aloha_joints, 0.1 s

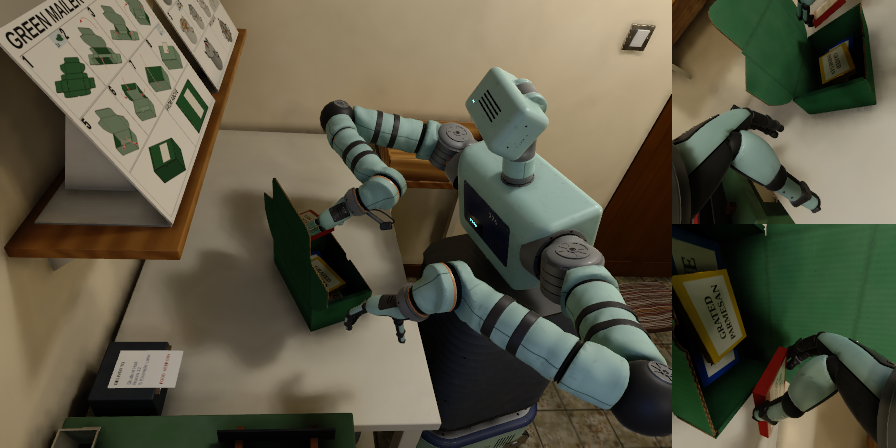R joints 107 52 -76 128 106 -143 116, 512 -131 130, 21 -61 -77, 95 32 0, 62, tips 13 1 105, 18 77 105, 3 74 105. L joints 98 91 -69 131 102 -64 51, 487 184 132, 0 0 -100, -80 60 0, 81, tips 12 10 103, 17 -89 104, 3 -90 105. Torso joints 119. Base. Camera 776 648 824, -29 -72 -64, -95 31 8
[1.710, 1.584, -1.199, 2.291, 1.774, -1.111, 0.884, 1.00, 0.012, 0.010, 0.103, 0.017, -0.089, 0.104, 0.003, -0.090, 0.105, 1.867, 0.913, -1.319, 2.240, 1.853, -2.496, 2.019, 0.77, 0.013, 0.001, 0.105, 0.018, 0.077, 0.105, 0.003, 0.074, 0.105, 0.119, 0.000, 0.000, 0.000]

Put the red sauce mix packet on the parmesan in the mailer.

[1.707, 1.584, -1.200, 2.291, 1.771, -1.107, 0.882, 1.00, 0.012, 0.009, 0.103, 0.017, -0.089, 0.104, 0.003, -0.090, 0.105, 1.966, 0.785, -1.394, 2.161, 1.888, -2.458, 2.082, 0.59, 0.015, 0.024, 0.104, 0.016, 0.058, 0.104, 0.004, 0.073, 0.105, 0.120, 0.000, 0.000, 0.000]
